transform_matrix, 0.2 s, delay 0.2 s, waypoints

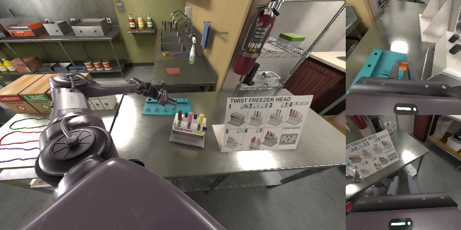R 431 -445 406, 74 20 -64, 25 -97 0, 24. L 571 431 122, 60 -56 -58, -69 -73 0, 22. Base. Head 41 47. Camera 115 54 640, 51 45 -73, 65 -76 0
right matrix: 0.625 0.254 0.738 0.431 0.161 -0.967 0.197 -0.445 0.764 -0.005 -0.645 0.406; gripper: 0.024
left matrix: 0.418 -0.686 0.595 0.571 -0.395 -0.727 -0.561 0.431 0.818 -0.001 -0.575 0.122; gripper: 0.022
base: 0.000 0.000 0.000
head: 0.713 0.821

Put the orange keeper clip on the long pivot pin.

right matrix: 0.628 0.258 0.734 0.431 0.168 -0.966 0.195 -0.446 0.759 0.001 -0.651 0.406
left matrix: 0.361 -0.786 0.502 0.495 -0.449 -0.618 -0.645 0.397 0.818 0.008 -0.576 0.170; gripper: 0.000
head: 0.696 0.821
